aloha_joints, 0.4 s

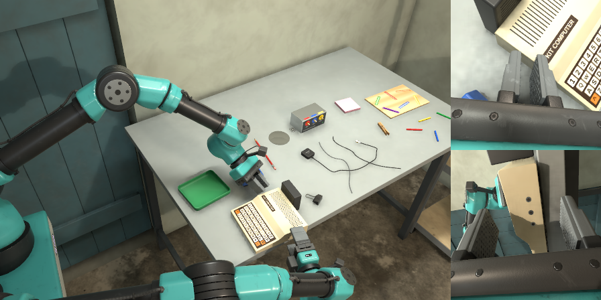R joints 15 74 46 72 81 147, 798 -197 21, 23 97 -1, -1 0 -100, 74. L joints -8 62 69 50 30 82, 795 6 50, 39 -69 -61, -88 -48 -1, 15. Camera 312 -753 1038, 31 66 -68, 90 -43 -1
[-0.141, 1.077, 1.207, 0.868, 0.524, 1.438, 0.16, 0.268, 1.289, 0.806, 1.259, 1.418, 2.559, 0.79]

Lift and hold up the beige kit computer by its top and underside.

[-0.178, 1.101, 1.188, 0.868, 0.499, 1.466, 0.16, 0.258, 1.298, 0.790, 1.258, 1.419, 2.568, 0.66]
